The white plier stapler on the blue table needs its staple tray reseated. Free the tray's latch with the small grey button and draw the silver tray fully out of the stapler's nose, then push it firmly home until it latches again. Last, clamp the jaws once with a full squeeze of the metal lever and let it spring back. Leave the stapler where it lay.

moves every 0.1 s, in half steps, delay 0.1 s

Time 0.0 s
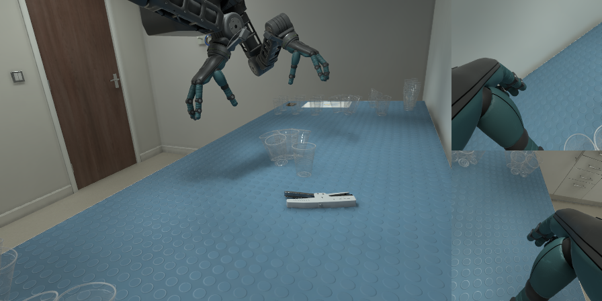C519 R491534440518598494413513453096t515488623i521606624m504606625r487607622e437449410 L568524497501599486423509563096t515512623i521394624m504394625r487393622e543511605

hold
B500499496
B500495486
B500490472
B500485458
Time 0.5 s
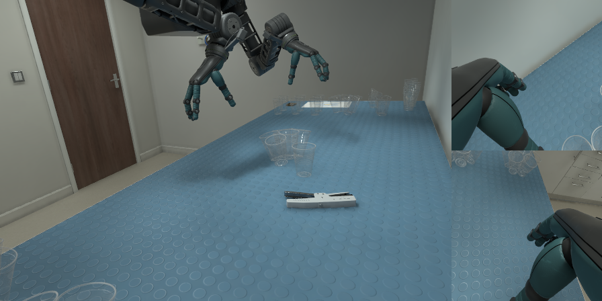C519 R486534438518598493411513456096t515488623i521606624m504606625r487607622e431449410 L566524493501599487425509566096t515512623i521394624m504394625r487393622e544511601

B501481445
B502478435
B503475427
B504473421
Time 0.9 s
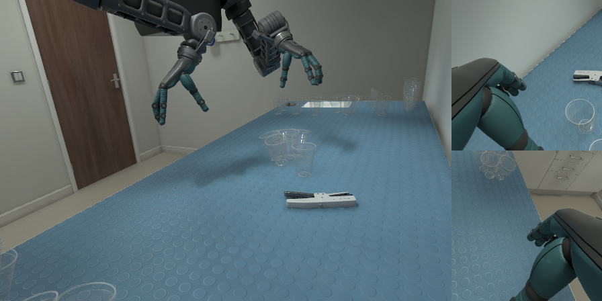C519 R463534429517598490405513472096t515488623i521606624m504606625r487607622e404449411 L550524469498599487437509577096t515512623i521394624m504394625r487393622e548511580

B506472418
B507472419
B508474423
B509477429
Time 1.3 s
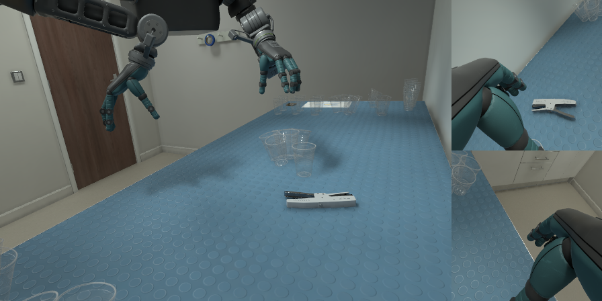C519 R431533422514598487401513494096t515488623i521606624m504606625r487607622e370449418 L526524441495599487456509589096t515512623i521394624m504394625r487393622e549511550

B509481438
B508485449
B507489462
B504493476
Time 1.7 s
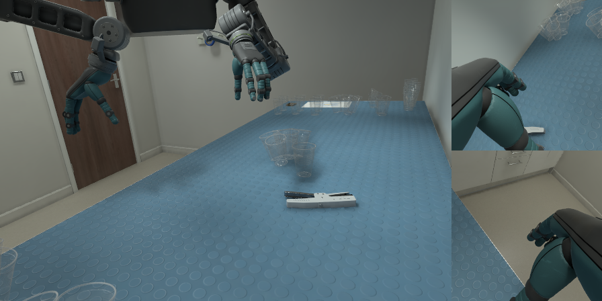C519 R411533420512598485401513509096t515488623i521606624m504606625r487607622e351449426 L508524426494599488470509595096t515512623i521394624m504394625r487393622e547511529

hold
hold
hold
hold
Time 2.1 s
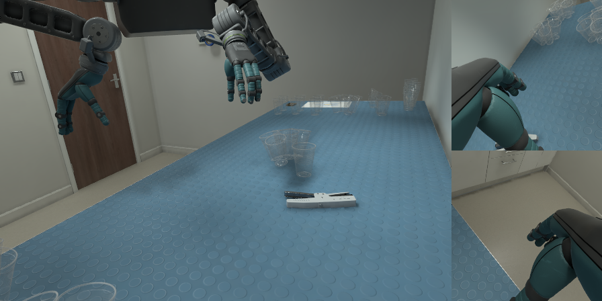C519 R410534421512598485402513511096t515488623i521606624m504606625r487607622e349449427 L506524424493599488472509596096t515512623i521394624m504394625r487393622e546511527

hold
hold
hold
hold
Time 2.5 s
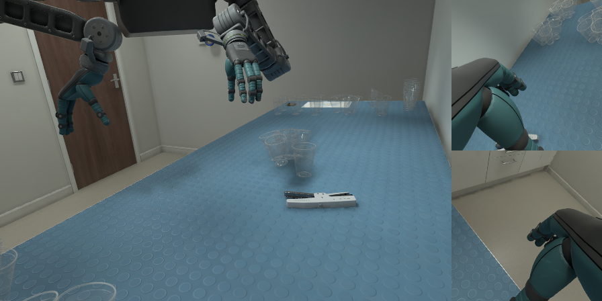C519 R410534421512598485402513511096t515488623i521606624m504606625r487607622e349449427 L506524424493599488472509595096t515512623i521394624m504394625r487393622e546511527

R500506500e500506500 L500506500e500506500
R500518500e500518500 L500518500e500518500
R500532500e500532500 L500532500e500532500
R500542500e500542500 L500544500e500542500
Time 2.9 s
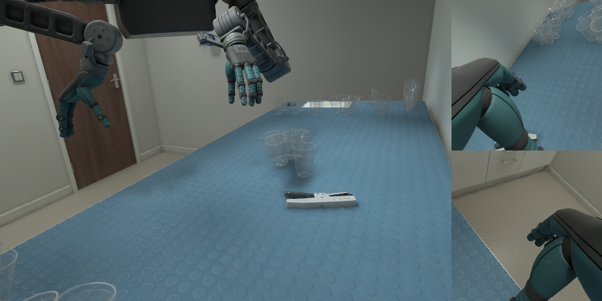C519 R410537420512598485402513511096t515488623i521606624m504606625r487607622e349452427 L506528424493599488472509596096t515512623i521394624m504394625r487393622e546514527

R500552500e502548499 L500552500e499546502
R500556500e502550499 L500554500e499546504
R500550500e502546499 L500550500e499544504
R500544500e500544500 L500546500e499544502
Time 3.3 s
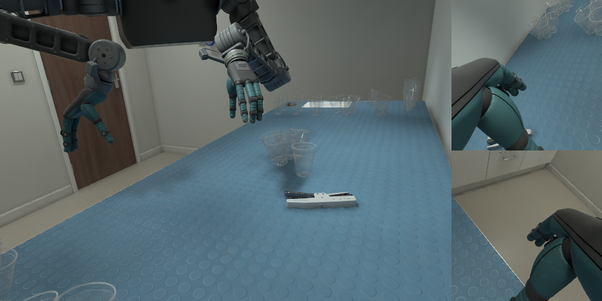C519 R409548420511598485401513511096t515488623i521606624m504606625r487607622e349462426 L506538424493599488472509596096t515512623i521394624m504394625r487393622e546524528

R500542500e500544500 L500544500e500544500
R499546502e500544500 L500544500e500544500
R500542500e500542500 L500542500e500544500
R500542500e500544500 L500542500e500544500
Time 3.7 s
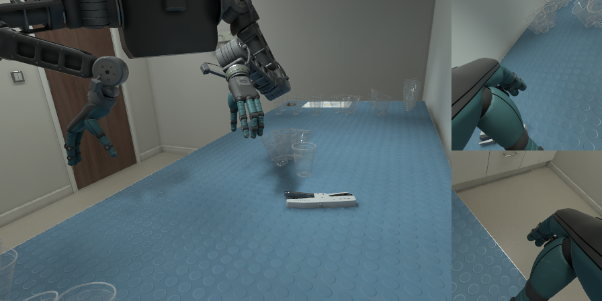C519 R409556421512598485402513511096t515488623i521606624m504606625r487607622e349471426 L506547424493599488472509596096t515512623i521394624m504394625r487393622e546532528

R500544500e500544500 L500544500e500544500
R500542500e500544500 L500542500e501544498
R500544500e500544500 L500544500e500544500
R500542500e500544500 L500542500e500544500
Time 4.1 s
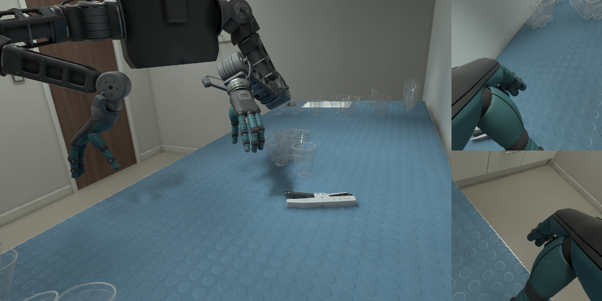C519 R410565420512598485402513511096t515488623i521606624m504606625r487607622e349479426 L506556424493599488472509596096t515512623i521394624m504394625r487393622e546541528

R500544500e500544500 L500544500e500544500
R500542500e500544500 L500544500e500544500
R500544500e500544500 L500544500e500544500
R500540500e499542502 L500540500e501544498
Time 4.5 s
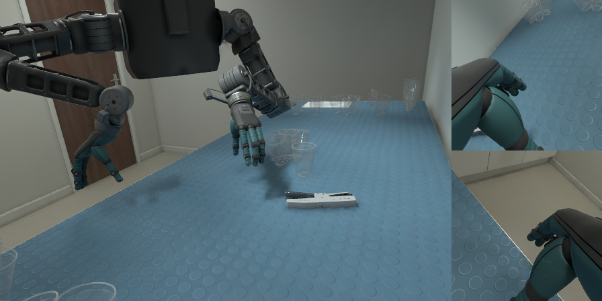C519 R409574420512598485402513511096t515488623i521606624m504606625r487607622e349488426 L506565424493599488472509596096t515512623i521394624m504394625r487393622e546550528

R500532500e498540501 L500532500e502544494
R500520500e497528503 L500520500e502530494
Le501514498
hold
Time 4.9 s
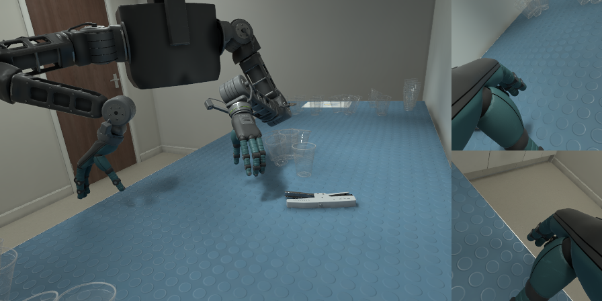C519 R409578421512598485402513511096t515488623i521606624m504606625r487607622e348494427 L506569424493599488472509595096t515512623i521394624m504394625r487393622e547556527

hold
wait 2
Rm500497500
Ri498500500m500480498r500487501
Ri496500500m501453483r500460494
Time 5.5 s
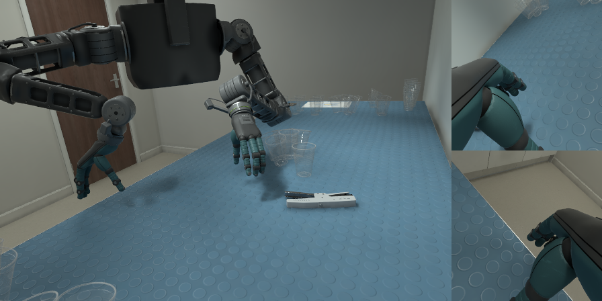C519 R409578420512598485402513511096t515488623i521606624m504600625r487604622e349494427 L506569424493599488472509596096t515512623i521394624m504394625r487393622e546556527

Ri495500500m502444459r502439468
Rm502460454r503448451
Ri498500500m501484467r503475452
Rm501497486
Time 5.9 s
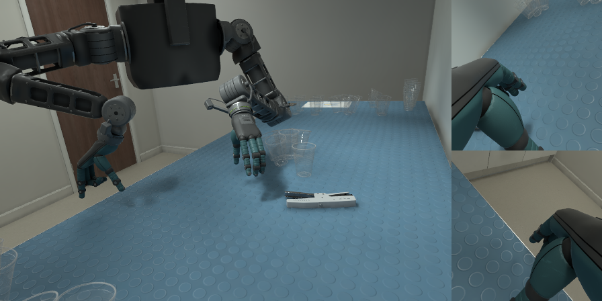C519 R410578421512598485402513511071t515488623i516604624m506544579r490540576e349494427 L506569424493599488472509596096t515512623i521394624m504394625r487393622e546556527

Rr500501490
hold
Rr500500499 Lm500503500
Li498500500m500520498r500513502
Li496500500m500547483r501546492
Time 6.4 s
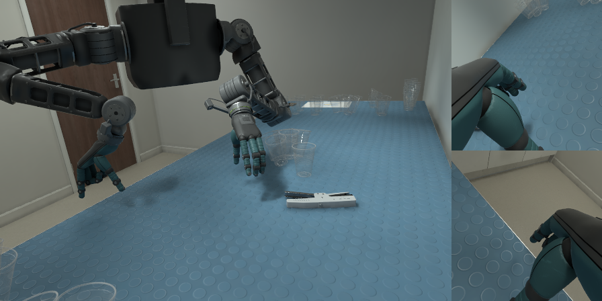C519 R410578420512598485402513511072t515488623i516605624m506544575r490541566e349494427 L506569424493599488472509596096t515512623i521394624m504396625r487393622e546556527

Li495500500m502556459r502561468
Lm502540454r502550450
Li498500500m502516467r502523457
hold
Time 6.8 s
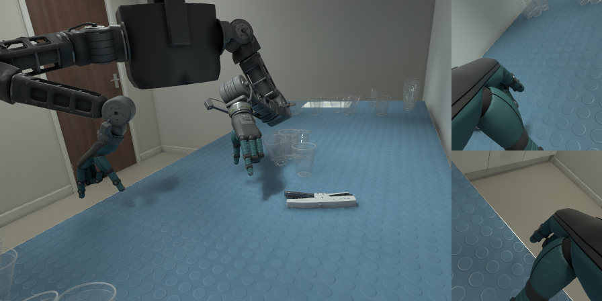C519 R410578421512598485402513511072t515488623i516605624m506544575r490540566e349494427 L506569424493599488472509596072t515512623i516396624m506455583r490459583e546556527

Lm500501495r500501493
Rt500502501i500498501 Lt500498501i499502501m500500498r500499494
R508500500500498500500t500512501i500489501 L504500499t500488501i500511501
R519498499498496499500 L511498497i500512501
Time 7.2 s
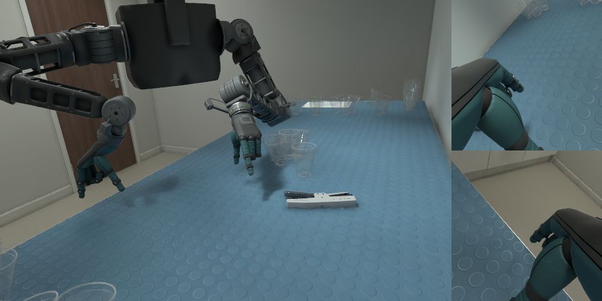C519 R410579421512598485402513511071t515489623i516604624m506544575r490540566e349494426 L506569424493599488472509596070t515511623i515396624m506456574r490460568e547556527

R545494496496490499500t500513501i499486501 L524498494499502502500t500487501i500512500
R569490492496484499500i499489500 L538496492500502506500i500512500
R594488491494480498500t500505498i500494500 L553496490500504508500t500495498i500513500
R609488489495476496500i500496500 L562496486500504508500t500491499i500513500
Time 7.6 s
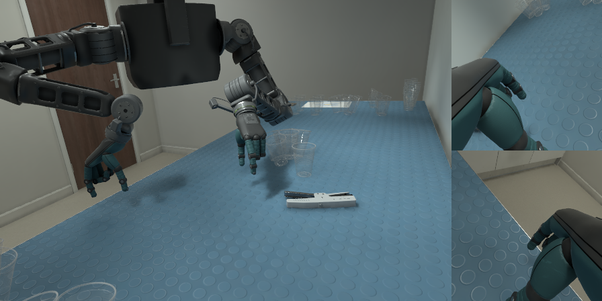C519 R420577419513598484401514503047t515503625i515587625m506544575r490540566e359496419 L511569423491599488473509596047t515497625i515413625m506456574r490460566e550555529

R615488489493474496500t500504500i500498500 L564496487500504508500t500489500i500512500
R615488489493472496500i500497500m500500499e605502459 L564496487500504508500t500488500i500512500
R615488489490470497500t500508501i501492500m500500498r500500499e608494464 L562496486500504508500t500489500i500512500
R616488487490470497500t500501500i500499500m500500499r500499500e612478469 L564498487500504508500t500491500i500505500
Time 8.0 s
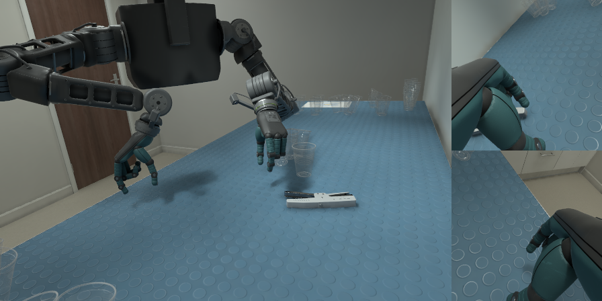C519 R443575417519597482403516484042t515507624i515584625m506544574r490540566e380497411 L524568420485598489475507597027t515485624i515429625m506456574r490460566e557551531

R615488489492470498500t500501500i500502500r500500501e608480478 L564498487500504508500t500491500i500505500
R615490489493470496500m500500501r500500501e597488488 L564500487501506511500t500490500
R615492489493468496500e592498497 L562500486501506511500t500496499i500508498
R616492487491466495500e589492500 L564498487499506510500t499500500i500501500
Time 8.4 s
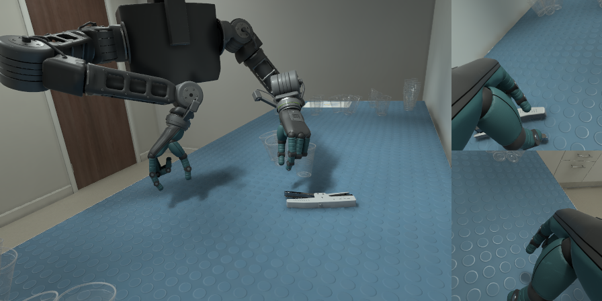C519 R466573414524595481409516463040t515509625i515584625m506544574r490540566e401495408 L536568417478597490479505598013t515473624i516435626m506456574r490460566e562547531

R616492487491466495500e586492505 L564500487499504510500t500496499i500505499
R615494489489464495500 L564502487499504510500t501485496i502512496m500500497r500500498
R615494489489462495500 L562502486499506510500t500499500i499499500m500500501r501500500
R613498488489462495500 L562504486501506511500t500502501i499494501m500500501r500500501
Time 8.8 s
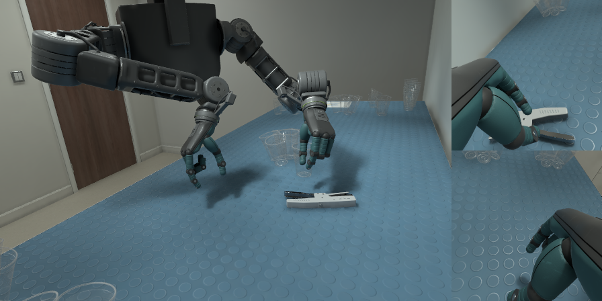C519 R490571412531593481421515441040t515510625i515584625m506544574r490540566e418493409 L548568415471595491482504598000t516465622i517445623m506456573r490460565e566544531

R611498487489462495500e562506517 L562504486501506513500r500500501
R610500487489460495500e555510519 L564504485501506513500
R603504489489460495500 L564506487499506512500
R599504488489460495500 L562508486499506512500
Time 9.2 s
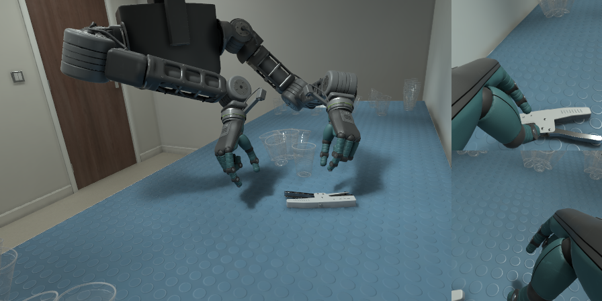C519 R513571409539591484440512421040t515510625i515584625m506544574r490540566e430494413 L561569412462592493486502599010t515471624i515436625m506456574r490460566e569540527

R593508488489460495500 L562512486500506515500
R586510489489460495500 L562512486500508515500
R580512489489460495500 L562514486500508515500
R575514490489460495500 L562516486500508515500
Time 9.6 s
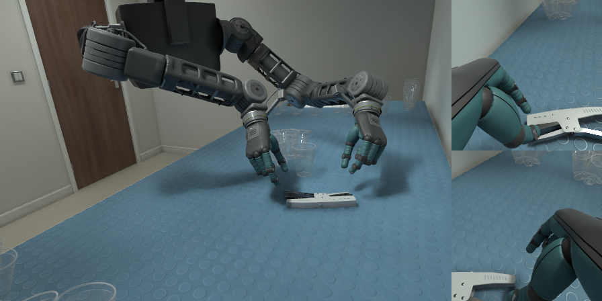C519 R532572407545589489464506407040t515509625i515584625m506544574r490540566e439494417 L573571409453588495491501600010t515471624i515436625m506456574r490460566e570538520

R563512491491464495500 L555518488500508515500
R548512493493470496500 L544516490501506513500
R531510494495478496500 L529514493502504509500
R518508497496486499500 L516508496500504506500
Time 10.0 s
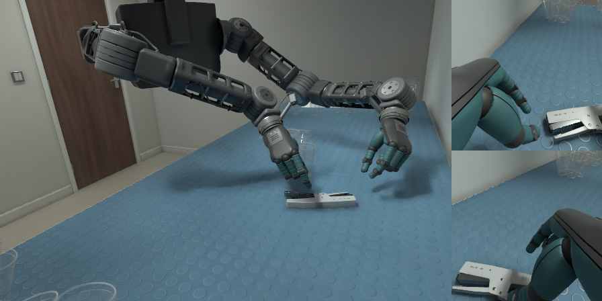C519 R544574405549587495487501401040t515509625i515584625m506544574r490540566e442496419 L583574407444583498496500600010t515471624i515436625m506456574r490460566e570533511

R509504498 L509506498
L504502499
hold
hold
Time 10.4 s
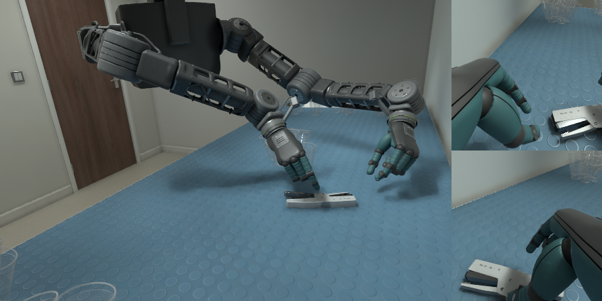C519 R546575405549587496491500400040t515509625i515584625m506544574r490540566e443496420 L585574406443582498497500600010t515471624i515436625m506456574r490460566e570532509

hold
R504506499 L498506499
R508516500e502526507 L496512501
R515532500e503548513 L489524501
R516546500501500498500e507558519 L485534502
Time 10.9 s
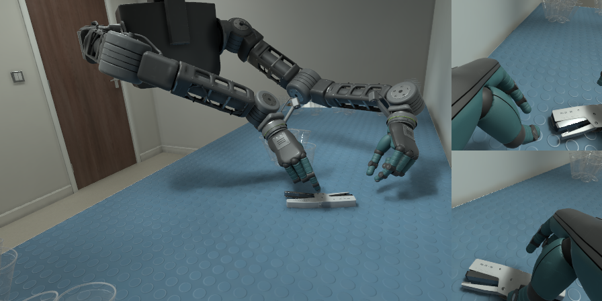C519 R547577405549587496491500400040t515509625i515584625m506544574r490540566e443500421 L584576406443582498497500600010t515471624i515436625m506456574r490460566e569533509

R516550500e506560522 L483538501
R511546499e504554522 L487534501
R504536499e499544518 L494524500
R502524499e497530512 L498516499
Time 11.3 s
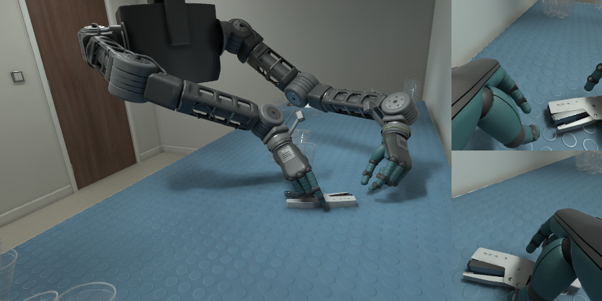C519 R550587405550587496491500400040t515509625i515584625m506544574r490540566e444511425 L581583406443582498497500600010t515471624i515436625m506456574r490460566e567535509

Re496516505
R500504500
L500500500
hold
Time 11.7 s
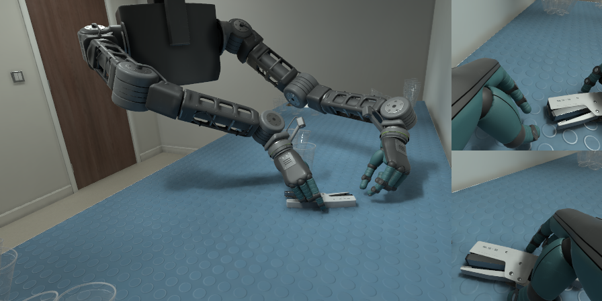C519 R550589405550586496492500400040t515509625i515584625m506544574r490540566e444513426 L581584406443582498497500600010t515471624i515436625m506456574r490460566e567536509

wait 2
Rt500504500i500495500
Re495512503
Rt500505500i500495500
Ri500495500e493518504
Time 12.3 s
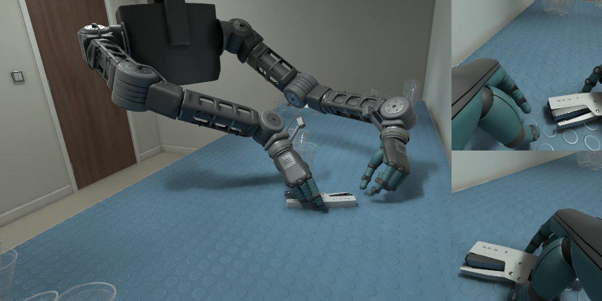C519 R550589405550586496491500400035t515513625i515580625m506544574r490540566e443515426 L581584406443582498497500600010t515471624i515436625m506456574r490460566e567536509

Rt500503500i500495500
R498502499500498500500t500503500i500501500
R500500500t500504500i500501500
Rt500505499i500493499r500500499
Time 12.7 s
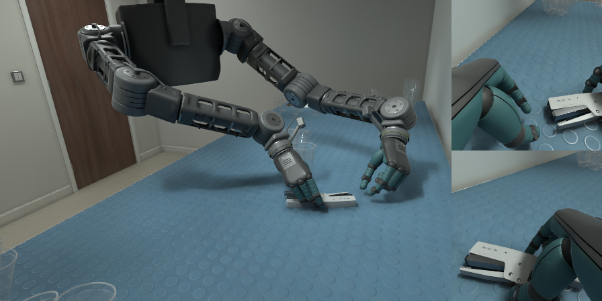C519 R550589405550586496492500400031t515515625i515579625m506544574r490540566e442516426 L581584406443582498497500600010t515471624i515436625m506456574r490460566e567536509

Rt501517497i502480497m500500497r500500497
Rt502528493i503470493
Rt502531492i504469492m500500497r500500497
Rt503533491i504469491m500500497r500500497
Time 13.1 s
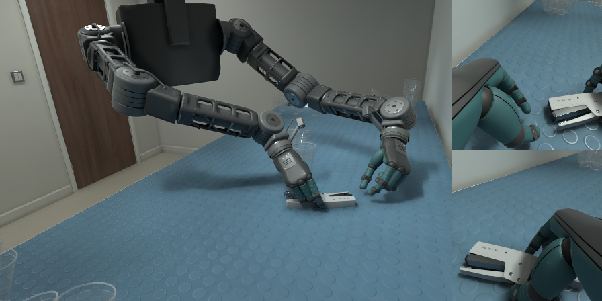C519 R550589405550586496492500400027t515518624i515575625m506544572r490540564e442516426 L581584406443582498497500600010t515471624i515436625m506456574r490460566e567536509

Rm500500497r500500497
Rt501517497i501484497m500500499r500500499
Rt500499500i499500500m500500502r500500502 L498502499
R502500501t500497500i499502500
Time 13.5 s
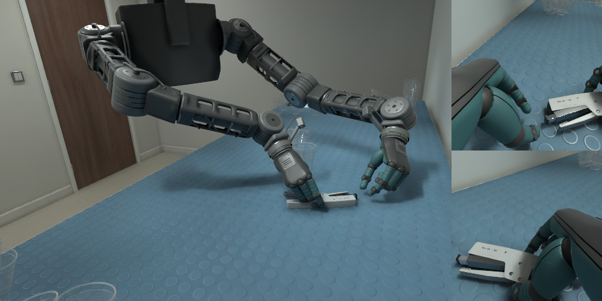C519 R550589405550586496492500400027t515518624i516575626m506544569r490540561e442516426 L581584406443582498497500600010t515471624i515436625m506456574r490460566e567536509

R506500502500496500500t500496500i500502500e497508503 L496504499
R510500501500494500500t500495500i500504500m500500501r500500501e498510506 L494506500
R512500501500492500500i500504500m500500502r500500502e500512506 L494508500
R512498501500492500500t500498500r500500502e501508504
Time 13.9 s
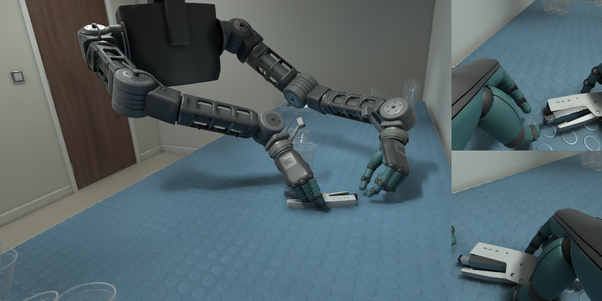C519 R551589405550586498495500400034t515513624i515580626m506544572r490540563e442518427 L580585406443582498497500600010t515471624i515436625m506456574r490460566e566536509

Ri500501500m500500502r500500502 L498502499
hold
hold
hold
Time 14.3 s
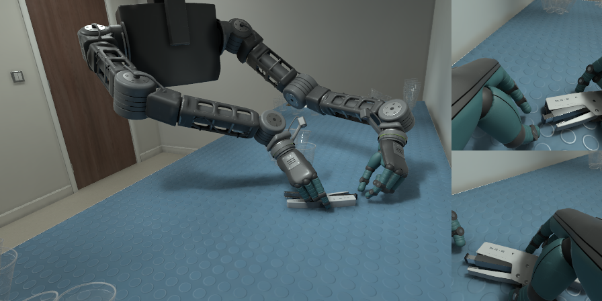C519 R552589405550587499498500400036t515512624i515582626m506544574r490540566e442518427 L580586406443582498497500600010t515471624i515436625m506456574r490460566e566536509

Rt500505500i500496500 L498502499
L496504499
Rt500505500i500495500 L496506501
Rt500504500i500495500 L496506501
Rt500504500i500494500 L496504499
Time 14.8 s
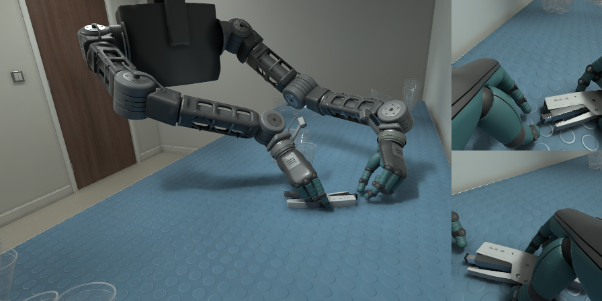C519 R552589405550586499498500400029t515516624i515578626m506544574r490540566e442518427 L579587406443582498497500600010t515471624i515436625m506456574r490460566e566537509

Rt500504500i500499500 L496502499
R500500500t500499500i500498500
Rt501509498i501489498m500500499r500500499
Rt501519496i502479495m500500497r500500497
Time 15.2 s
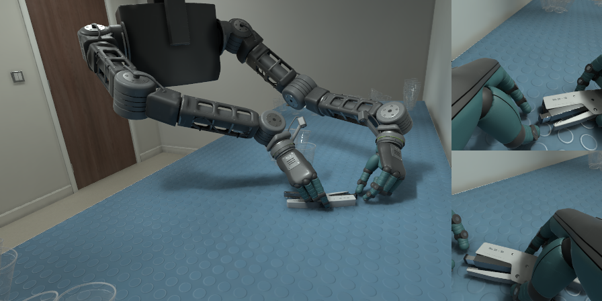C519 R552589405550586499498500400026t515518624i515575626m506544574r490540566e442518427 L578587406443582498497500600010t515471624i515436625m506456574r490460566e566537509

Rt502526493i503473492
Ri503475493m500500497r500500497
Rt502526493i504474493m500500497r500500497 L497502503500496500500
Rm500500497 L492502508500490500500
Rm500500497r500500497 L483502510500490500500
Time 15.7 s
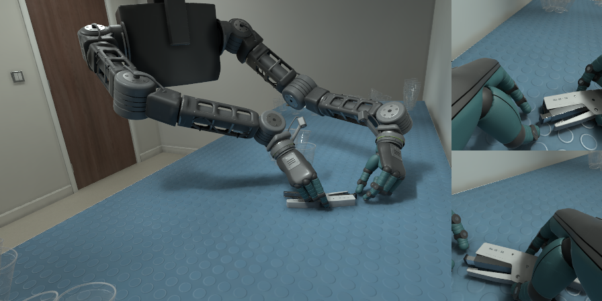C519 R552589405550586499498500400024t515520624i515574625m507544569r490540561e442518427 L578587406443582497496500600010t515471624i515436625m506456574r490460566e566539512

L479502507
Rm500500497r500501497 L482500499
L488500497
L492500498
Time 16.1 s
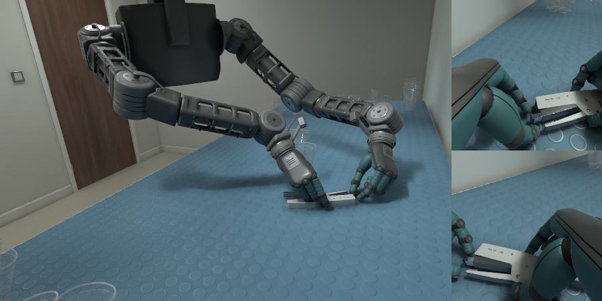C519 R552589405550587499498500400024t515520624i516574625m507544566r490541558e442518427 L575587407443582495492500600010t515471624i515436625m506456574r490460566e565541515

R500500500m500501497r500501499
hold
hold
Rt503525493r500501499 Lt500495500i500503500
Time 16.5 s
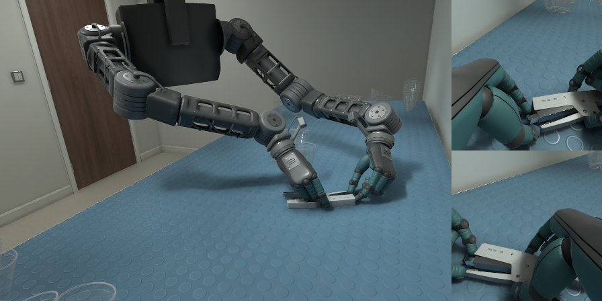C519 R552589405550586499498500400024t515520624i516574625m507545563r490542557e442518427 L574588407443582495492500600010t515471624i515436625m506456574r490460566e565541515

hold
hold
Lt500496500i500503500
Li500503500
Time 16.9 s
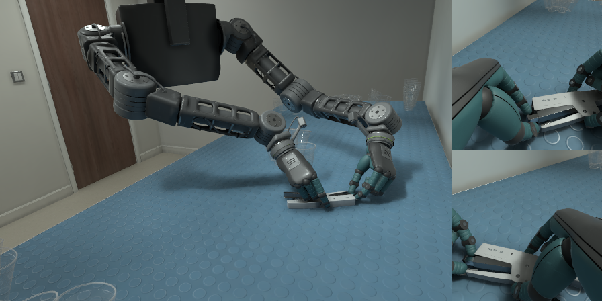C519 R552589405550586499498500400024t515520624i516574625m507545563r490543556e442518427 L574588407443582495492500600004t515466624i515439625m506456574r490460566e565541515

Lt500496500
Lt500496500i501503500
Li500503500
Lt499500500i500499500
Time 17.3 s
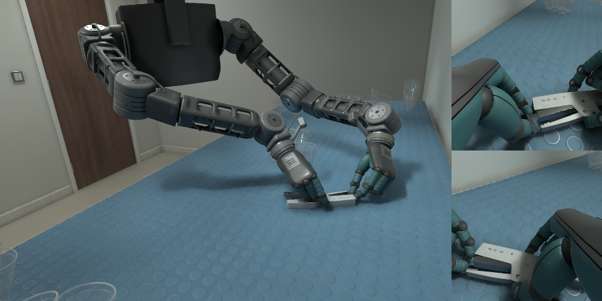C519 R552589405550587499498500400024t515520624i516574626m507545563r490543556e442518427 L574587407443582495492500600000t515463625i516442625m506456574r490460566e565541515

Lt500495498i500505498m500500499r500500499
Lt501489496i502510496m500500497r500500497
Lt501486495i502513496
Li502512496m500500497r500500497
Lt501490497i501509497m500500497r500500497
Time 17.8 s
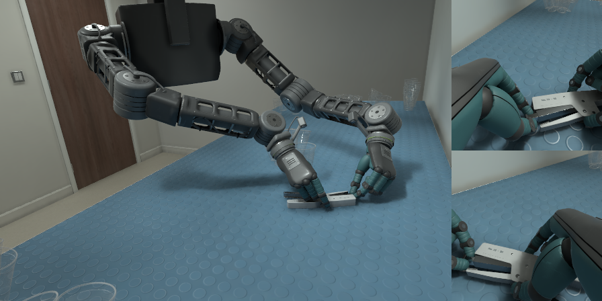C519 R552589405550586499498500400024t515520624i516574625m507545563r490543556e442518428 L574588407443582495492500600000t515461624i516444625m506456571r490460563e565541515

Lt501494498i501504498m500500497
Lt501496499i500503499m500500497r500500497
L502500501m500500497r500499497
L506500502m500500497
L512500501i501505499m500500497
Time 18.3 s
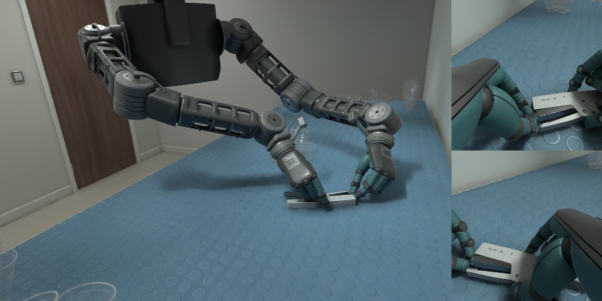C519 R552589405550587499498500400024t515520624i516574625m507545563r490543556e442518428 L574588407443582495492500600000t515461624i516443625m506456567r490459559e565541515

Rt503525493 L516500502
L520500502
L522500502t501494498r500499500
L522500502
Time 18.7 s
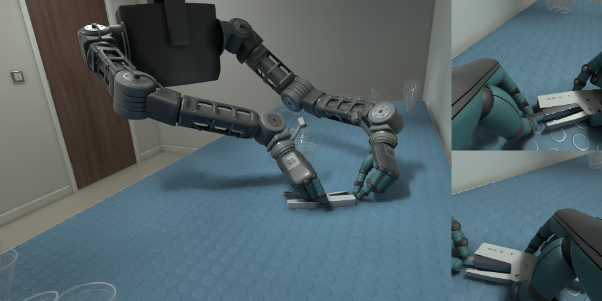C519 R552589405550586499498500400024t516520624i516574625m507545563r490543556e442518428 L577588408443582495492500600000t515462624i516443625m506456565r490459558e566539513

L518500503
L514500502
L512500501
hold
